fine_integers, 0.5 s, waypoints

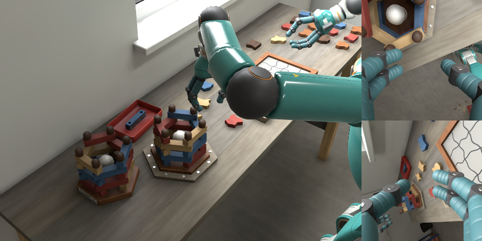R 488 -165 197, 56 66 -51, -33 -39 -86, 28, tips 0 -23 146, 12 22 147, -12 22 147. L 429 338 231, 0 1 -100, -39 -92 -1, 48, tips 0 33 145, 12 -32 147, -12 -32 147. Base. Camera -150 1027 924, 54 -54 -65, -71 -70 0
48828,-16539,19667,-20049,7344,-4200,2777,0,-2320,14551,1151,2166,14686,-1152,2167,14692,42931,33803,23078,-30686,6303,-34,4840,0,3327,14533,1152,-3230,14684,-1151,-3216,14698,0,0,0

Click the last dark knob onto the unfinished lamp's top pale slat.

48834,-16498,19608,-20054,7350,-4183,2779,0,-2331,14549,1151,2168,14704,-1151,2169,14713,41901,27463,23652,-30716,6308,18,4991,0,3395,14525,1151,-3321,14674,-1152,-3304,14688,4,0,0
